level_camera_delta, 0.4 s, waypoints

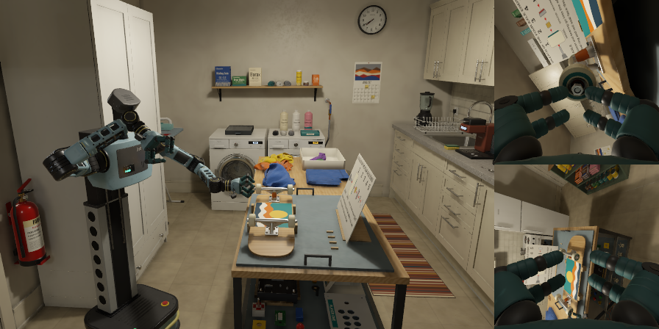R -305 346 1357, 70 61 -37, -67 74 -5, 30, tips 19 -23 109, 19 23 109, -19 23 109, -19 -23 109. L 42 622 1833, 100 1 -9, 3 91 42, 18, tips 19 17 109, 19 -17 109, -19 -17 109, -19 17 109. Base. Camera 738, 0 26 96, 100 1 0

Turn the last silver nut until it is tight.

R500500500500500500501t500500500i500500500m500500501r500500500 L500509502450500504501t500500500i500500500m500500499r500500500 B500500500
